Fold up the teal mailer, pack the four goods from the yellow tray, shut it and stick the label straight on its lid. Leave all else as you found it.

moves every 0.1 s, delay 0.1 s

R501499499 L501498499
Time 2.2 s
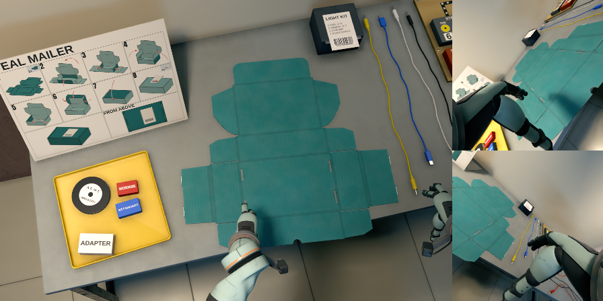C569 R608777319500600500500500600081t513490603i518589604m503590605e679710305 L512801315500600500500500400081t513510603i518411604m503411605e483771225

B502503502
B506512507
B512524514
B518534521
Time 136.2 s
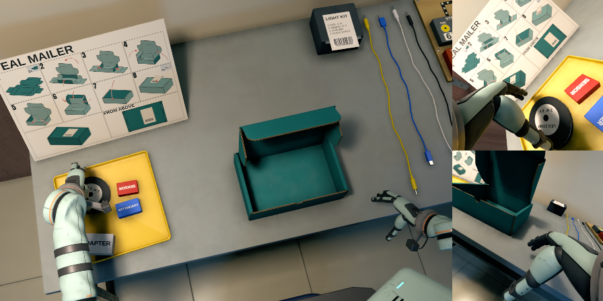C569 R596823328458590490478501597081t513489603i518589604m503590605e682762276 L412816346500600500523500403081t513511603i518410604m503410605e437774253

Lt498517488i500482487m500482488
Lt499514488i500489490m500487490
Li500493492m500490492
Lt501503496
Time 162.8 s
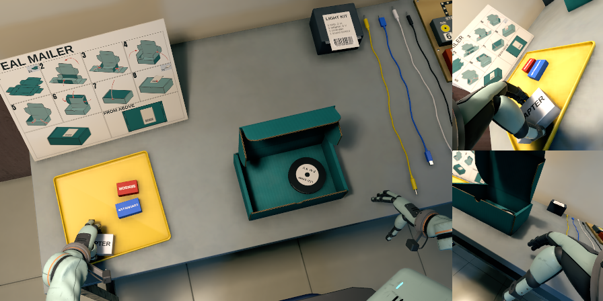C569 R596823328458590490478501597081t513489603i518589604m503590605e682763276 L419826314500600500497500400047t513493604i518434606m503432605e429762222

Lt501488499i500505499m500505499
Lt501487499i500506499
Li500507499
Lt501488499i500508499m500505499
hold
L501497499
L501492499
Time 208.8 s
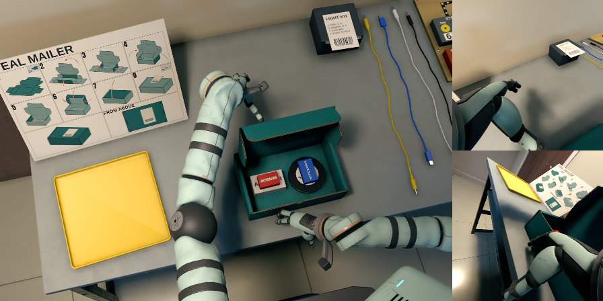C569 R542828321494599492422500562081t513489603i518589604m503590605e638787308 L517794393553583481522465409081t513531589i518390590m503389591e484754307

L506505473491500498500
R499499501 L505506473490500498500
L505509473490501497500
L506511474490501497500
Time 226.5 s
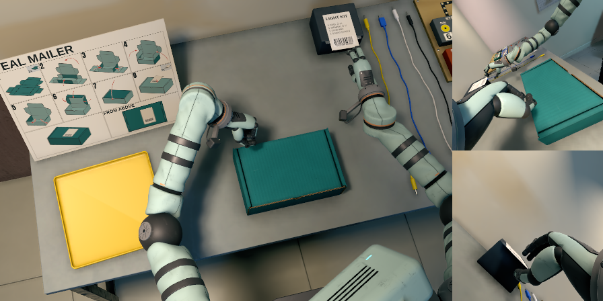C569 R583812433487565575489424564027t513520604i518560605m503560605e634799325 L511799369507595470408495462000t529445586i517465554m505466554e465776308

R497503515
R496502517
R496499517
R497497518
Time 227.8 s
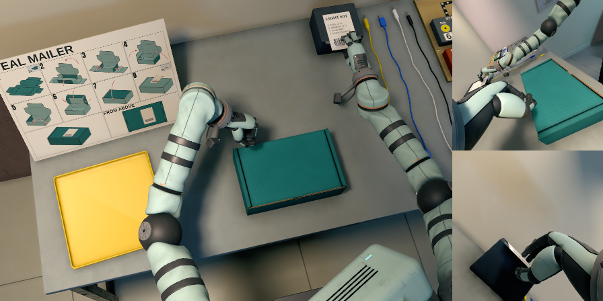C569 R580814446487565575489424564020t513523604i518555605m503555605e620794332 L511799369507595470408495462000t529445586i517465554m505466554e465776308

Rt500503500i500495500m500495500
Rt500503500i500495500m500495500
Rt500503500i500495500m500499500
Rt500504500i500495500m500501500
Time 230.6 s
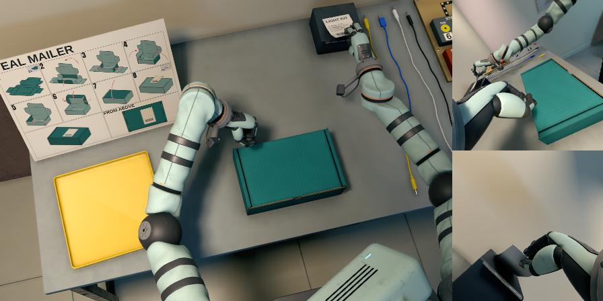C569 R580800446487563576489423562000t513539602i518547604m503548604e626789334 L511799369507595470408495462000t529445586i517465554m505466554e465776308

R496473473503499501500e520502493
R496486458503499500500e525515483
R497492449503499501500e525520478
R497495445504499501500e522521475
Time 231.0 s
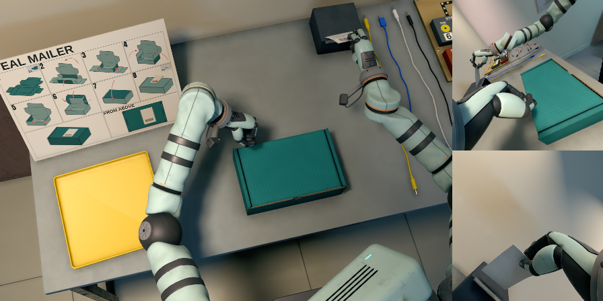C569 R578791433485560578489420559000t513539603i517547604m503548604e636790331 L511799369507595470408495462000t529445586i517465554m505466554e465776308

R497496444504500501500e518521474
R496496445504500501500e514521474
R495497445504499501500e511520474
R494498445504499501500e509519474
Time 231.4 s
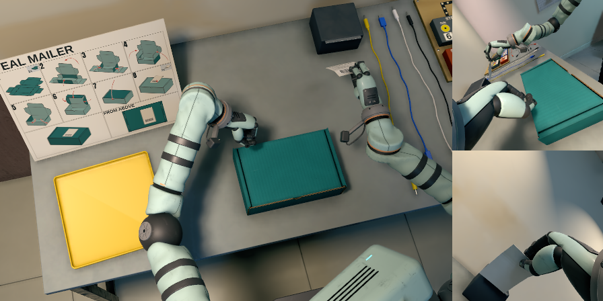C569 R577789408484556581489417555000t513539603i517547604m503548604e646799319 L511799369507595470408495462000t529445586i517465554m505466554e465776308

R493498445503499501500
R492498446503500500500
R490497446504500500500e498520474
R488498447504499501500e495518475
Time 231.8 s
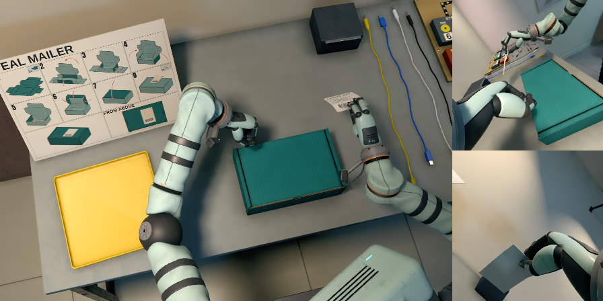C569 R574788384483552584489415551000t513539603i517547604m503548604e649808307 L511799369507595470408495462000t529445586i517465554m505466554e465776308

R483499451504499501500e488519479
R476499456504500501500e480520484
R466501465503500501500e469519491
R457505473503499501500e461518496
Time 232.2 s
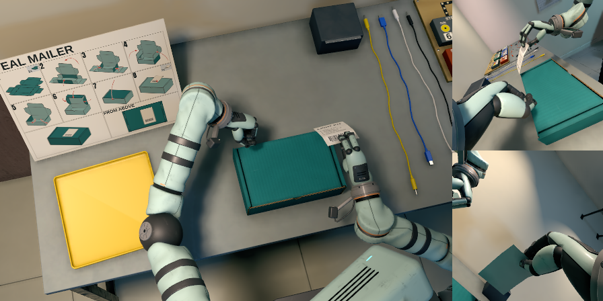C569 R565788364481547586490412546000t513539603i517547604m503548604e644816298 L511799369507595470408495462000t529445586i517465554m505466554e465776309

R451508478504499501500e457515498
R453508482504499500500e459511500
R471504489502499500500
hold
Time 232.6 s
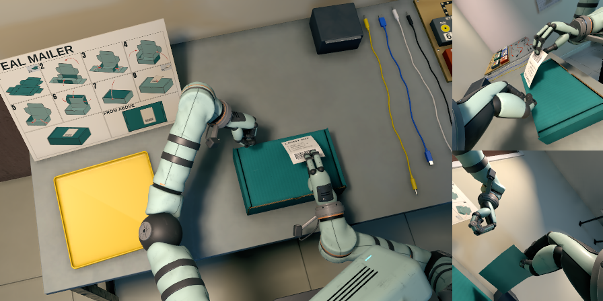C569 R545792356481542588490409541000t513539603i517547604m503548604e626823296 L511799369507595470408495462000t529445586i517465554m505466554e465776309

R500499499
hold
R501500499
R501506499
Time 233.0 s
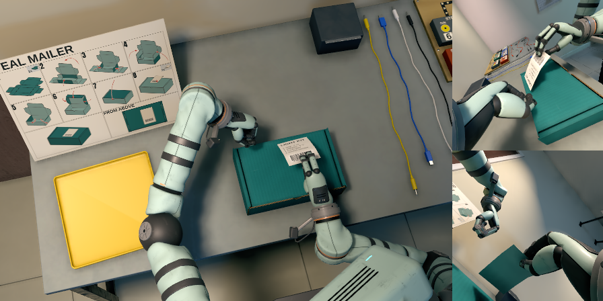C569 R545792355480542588490409541000t513539603i517547604m503548604e624823296 L511799369507595470408495462000t529445586i517465554m505466554e465776309

R501512498
R501513495
R502512492t503508497i500491497m500497499
R503513491
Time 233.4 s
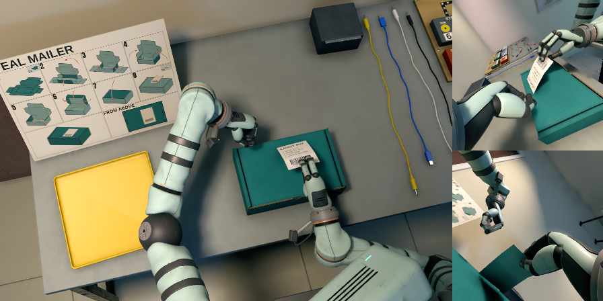C569 R545797354480542588490409541000t513539603i517547604m503548604e626824294 L511799369507595470408495462000t529445586i517465554m505466554e465776309

R502512492
R501507495
hold
hold
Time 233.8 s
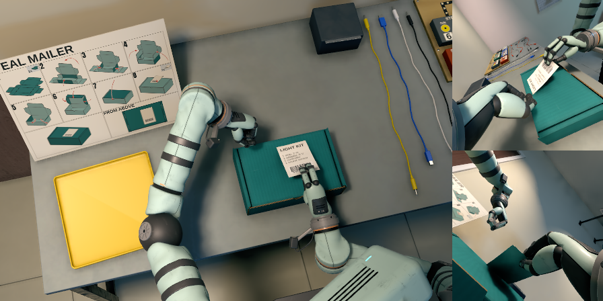C569 R545802352480542588490409541000t513538603i517546604m503548604e627825290 L511799369507595470408495462000t529445586i517465554m505466554e465776309

hold
R501503497e501499501
R500509495500501500500e501500498
R500511494500502500500e499501495
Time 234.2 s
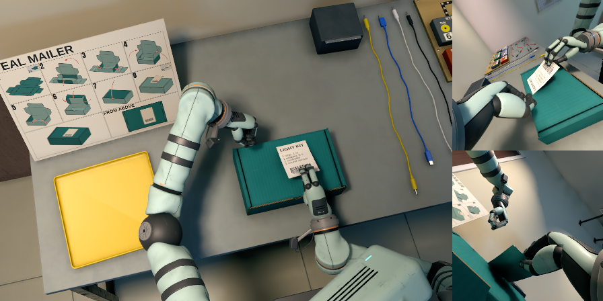C569 R545803351480542588490409541000t513538603i517546604m503548604e628824290 L511799369507595470408495462000t529445586i517465554m505466554e465776309

R500510495
R500506497
R500501498
hold
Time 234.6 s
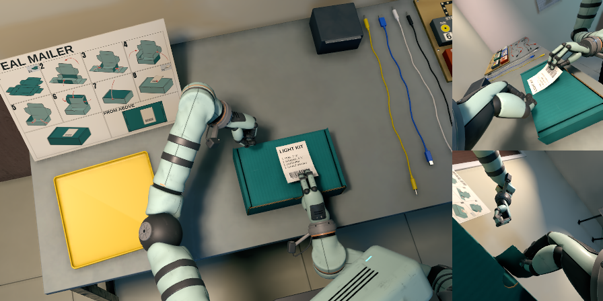C569 R545807350481542589491409542000t513538603i517546604m503548604e628825288 L511799369507595470408495462000t529445586i517465554m505466554e465776308

hold
L522503494495500499500
L543508490490500498500
L550513490489500498500
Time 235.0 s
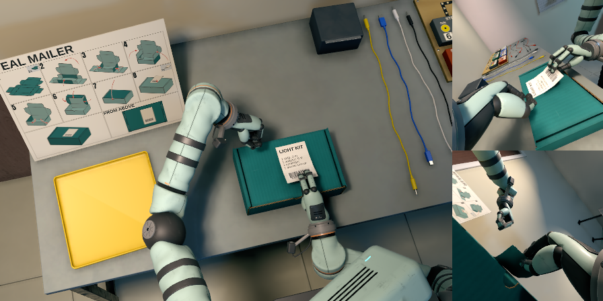C569 R545807349482543589491410542000t513538603i517546604m503548604e628825288 L517801368508593465408494462000t529445586i517465554m505466554e467776309

L548518492490500497500
L539526497493500498500
L528530501496500499500
L515522501
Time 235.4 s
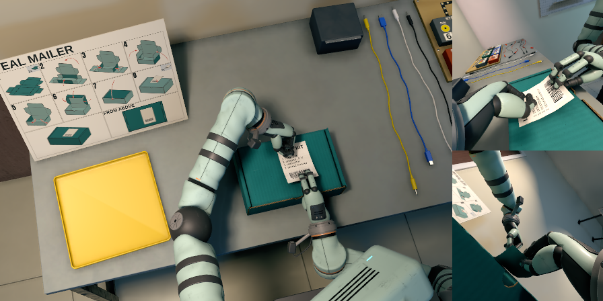C569 R545807349481543589491410542000t513538603i517546604m503548604e628825288 L536811365510587453407491464000t529445586i517465554m505466554e480779312

Ri500491495 L504512499
L500507498
L500505499
L499499499
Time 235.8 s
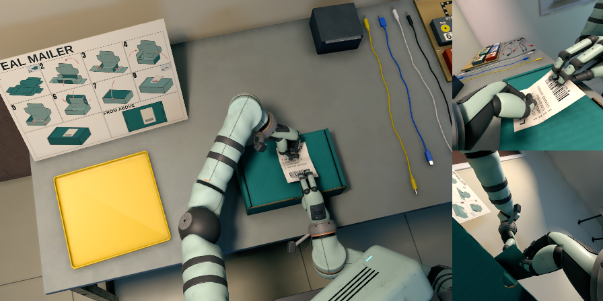C569 R545807350481543589491410542000t514538603i518546604m503547604e628825288 L539816366511587452407492464000t529445586i517465554m505467553e485781313

L499494497
L502491486
L505492475
L503499480
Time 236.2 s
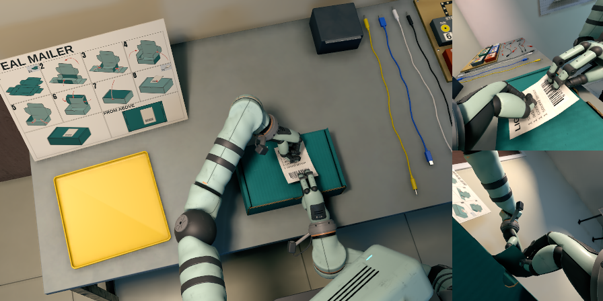C569 R545807350481543588491410542000t514538603i518546604m503547604e628825288 L539815362511587453407491463000t529445586i517465554m505466554e483783311

L501506492
L501509498
Rt501507497i499493498m500498500 L500509499i500500499
Rt500503499i500498499m500499500 L499507499
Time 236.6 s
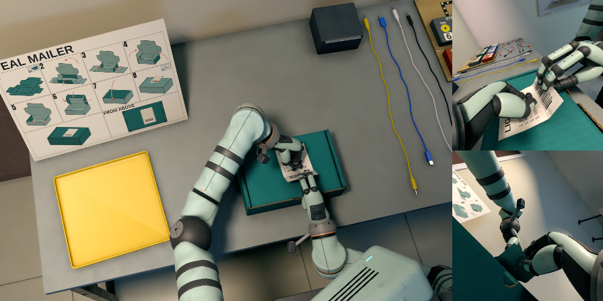C569 R545807350481543588491410542000t514537603i518546604m503548604e628825288 L540817359511587452407492464000t530445585i517465554m505466553e480787309

Rt500500499i500501500m500501500 Lt498501501
Rt500499500i500502500
Rt500499500i500502500m500503500
Rt500499500i500503500m500503500 Lt498501502m500499501
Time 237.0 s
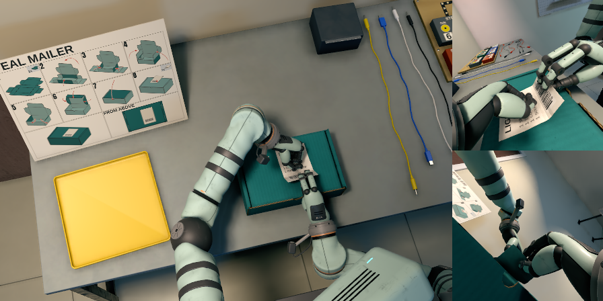C569 R545807349481543589491409542001t513534604i518547604m503548604e628825288 L540817359512588453407493464000t529445585i517465553m505467553e481787309

Rt500494500i500506500m500506500
Rt500491500i500506501m500504500
Rt500489500i500504501m500503501
Rt500490500 Lm500499502
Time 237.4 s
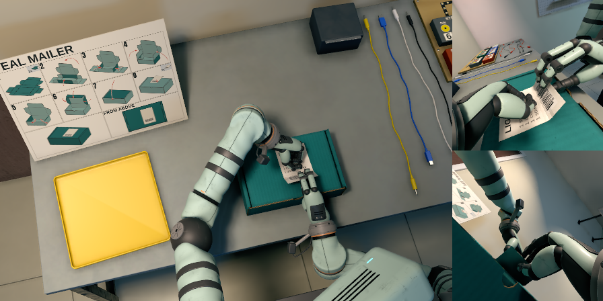C569 R545807349481542589491409542012t513528604i518553604m503553604e628825288 L540817359512588454407493464000t529446586i517465553m504467553e480787309

Ri499501501
Rt500494500m500501500 Lt499500500
Rt500496501 Lm501499502
L499506498
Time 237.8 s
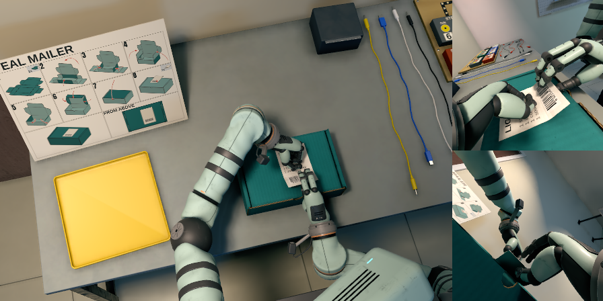C569 R545807349481543589491409542021t513521603i518554606m503554605e628825288 L540817359512588454407493463000t528446586i517465553m504466553e480787309

Rt500499501
hold
Rt500501501 Lm500498502
Rt500501501 Lt500499500
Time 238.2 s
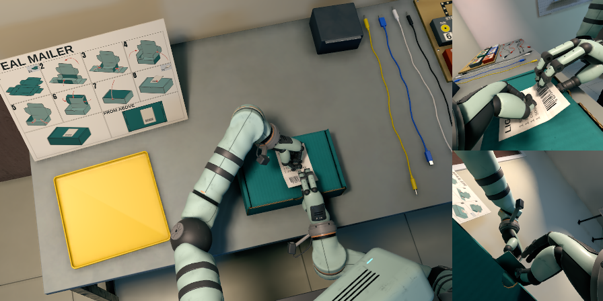C569 R545807349481543589491410542021t513521604i517554606m503555605e628825288 L540817359512588454407493463000t528446586i517465553m505466553e480787309

R501499498t500502501 Lm500498503
R502498493t500503500
R503496487 Lt500499499m501499503
R504495485 Lt500500499
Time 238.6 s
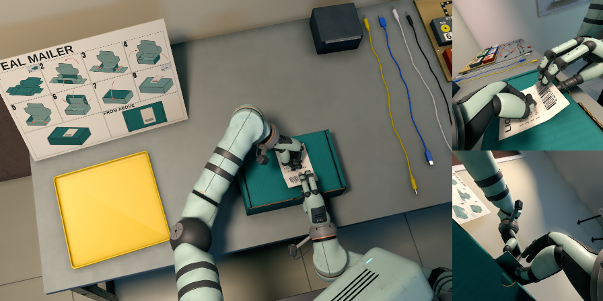C569 R546807347481543589491409542019t513523605i517554606m503555605e628825287 L540817359512588454407493463000t528445586i517465553m504466553e480787309

R503496490
hold
hold
hold
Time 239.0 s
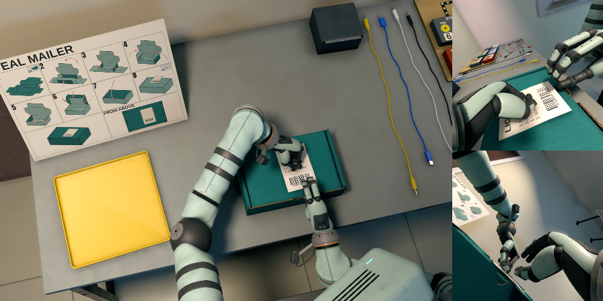C569 R547806343481543589491409542019t513523605i517554606m503555605e629826284 L540817359512588454407493463000t529445585i517465553m505466554e480787309

hold
hold
R501500501
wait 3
R506493502492499500500
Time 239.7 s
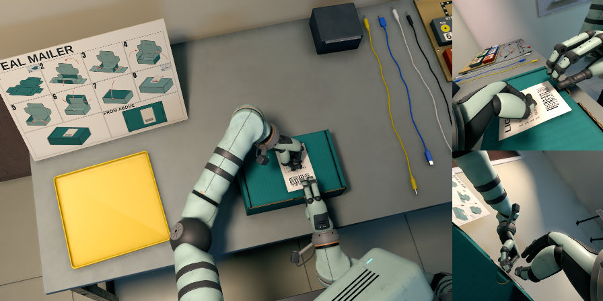C569 R547806344481542589491409542019t513523605i517554606m503555605e629826284 L540817359512588454407493463000t529446585i517465553m505466554e480787309

R512487504484498499500t500499500i500502500m500502500e503500500
R515486505482497499500t500493500i500508500m500507500
R516489506482496499500t500490500i500511500m500510500
R516494508482496499500m500509500 Lm500499503
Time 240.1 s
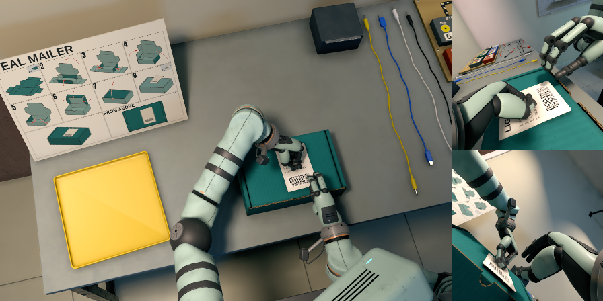C569 R551802345479559578489419558022t513522605i518557606m503557605e630826284 L540817359512588454407493463000t529446585i517465553m505466554e480787309

R515497512482496499500
R513499515482496499500e494499510
R511500516482497499500e490499514 Lm500499502
R510501516482497499500
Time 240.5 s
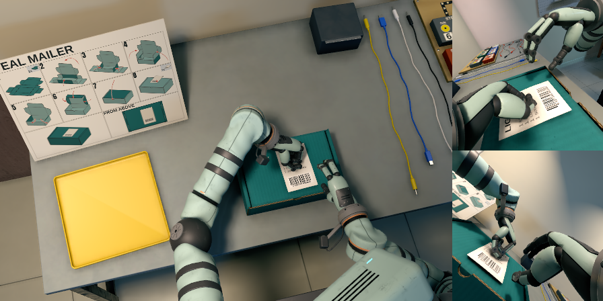C569 R557802349476578558483438576039t513514605i518565606m503566605e629825286 L540817359512588454407493463000t529446585i517465553m505466554e480787309

R509501517481496499500
R508502518481496499500
R507503518482496499500 L499505498
R505505517482496499500e488492525 L499500495
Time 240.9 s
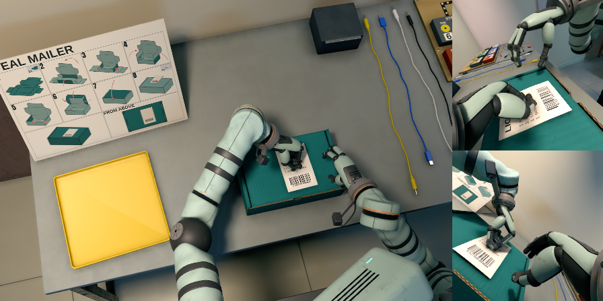C569 R562803356475591533478462590040t513514605i518566606m503566605e621825293 L540817359512588454407493463000t529446585i517465553m504467554e480787309

R502506516482496499500e499487530 L496495494498501501500
R500509513482497499500e499487526 L484493504
R499511509483497499500e495491517 L472493514m500500499
R498511504490498500500 L479498511
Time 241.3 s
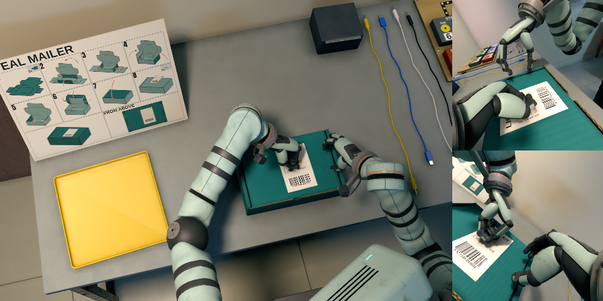C569 R563807363476597505472488595040t513514605i518566606m503566605e618820304 L537815359511587453407492464000t529446585i517465553m505465556e478786309

R499510500 L493503503m500501498
R500509498 L499505499
R501509498 L500505498
R500509499m500499501
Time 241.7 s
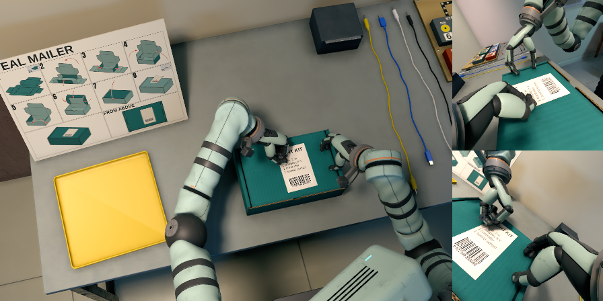C569 R563811364476597496470496595040t513514605i518566606m504566604e618820304 L531816362511587452407492464000t529446585i517465553m505466554e478784310

hold
Rt500498500 L500503500
Rm499497502
L501503500
Rm499497503 L512503503m500499501
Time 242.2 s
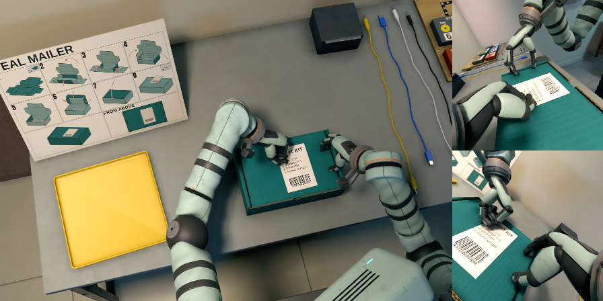C569 R563811364476597497470496595040t513513605i518566606m504567604e618820304 L532817362511587453407493464000t529446585i517465553m504467553e478784310

L524503506
Rt500499499 L530502507m500499502
L530502505
Rm499498503 L522503491
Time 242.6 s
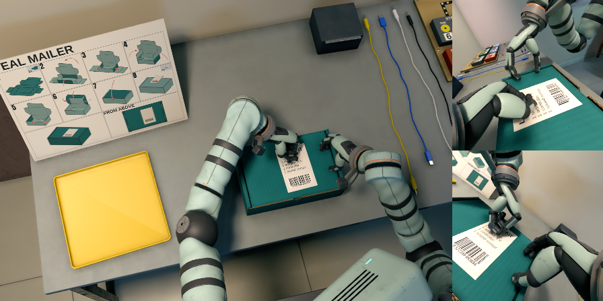C569 R563811364476597498470495595041t513512605i518566606m504566604e618820304 L540817365511587453407493464000t529446585i517465553m504467552e485782312

Rt500501500 L511503477
L493503477m501498503
Rm499499504 L478503485
L471503490
